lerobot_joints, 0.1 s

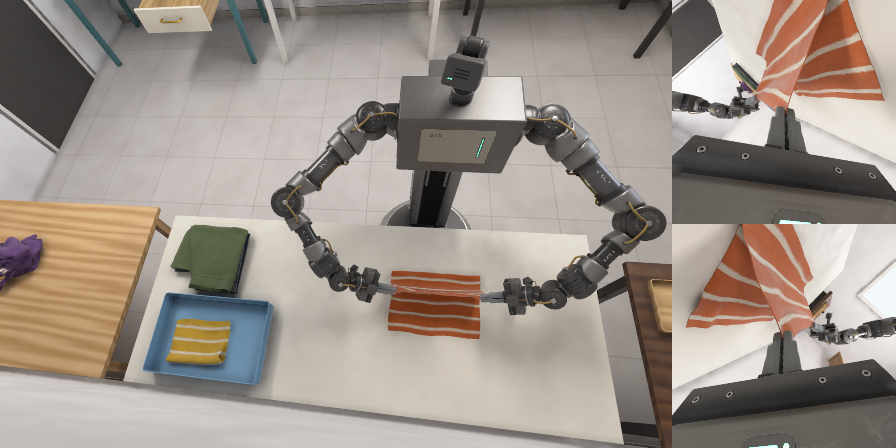R joints 69 48 -100 90 -21 33 84, 521 -163 940, 0 89 -46, -81 27 52, 2. L joints 67 48 -97 93 -21 29 85, 518 149 944, 3 -89 -46, 80 29 -52, 2. Torso joints 819. Base. Camera 879 -155 2270, -41 -16 -90, -13 98 -12
{"right_j1.pos": 68.9, "right_j2.pos": 47.9, "right_j3.pos": -100.4, "right_j4.pos": 89.7, "right_j5.pos": -20.8, "right_j6.pos": 33.4, "right_j7.pos": 84.0, "right_grip.pos": 2, "left_j1.pos": 66.8, "left_j2.pos": 48.2, "left_j3.pos": -97.3, "left_j4.pos": 92.6, "left_j5.pos": -20.7, "left_j6.pos": 29.2, "left_j7.pos": 85.3, "left_grip.pos": 2, "t1.pos": 819.5, "forward.pos": 0.0, "left.pos": 0.0, "turn_left.pos": 0.0}

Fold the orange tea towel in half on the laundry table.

{"right_j1.pos": 68.9, "right_j2.pos": 44.9, "right_j3.pos": -99.9, "right_j4.pos": 85.1, "right_j5.pos": -23.9, "right_j6.pos": 32.7, "right_j7.pos": 90.0, "right_grip.pos": 0, "left_j1.pos": 66.9, "left_j2.pos": 45.3, "left_j3.pos": -96.9, "left_j4.pos": 88.1, "left_j5.pos": -23.7, "left_j6.pos": 28.7, "left_j7.pos": 91.5, "left_grip.pos": 0, "t1.pos": 819.5, "forward.pos": -0.1, "left.pos": 0.0, "turn_left.pos": 0.0}
